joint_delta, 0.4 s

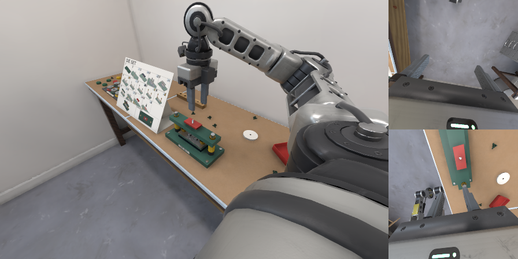R joints 80 74 -57 111 -84 113 38, 371 -358 1041, 0 -1 -100, 0 -100 1, 45. L joints 133 36 -113 87 124 -96 46, 449 187 1144, 0 0 -100, 0 100 0, 110. Torso joints 389. Base. Head -46 40. Camera 98 -61 1271, 53 -55 -64, -72 -70 0

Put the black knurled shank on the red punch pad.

R500499499498499500499500 L499499500498500500499500 B541500500 E500500
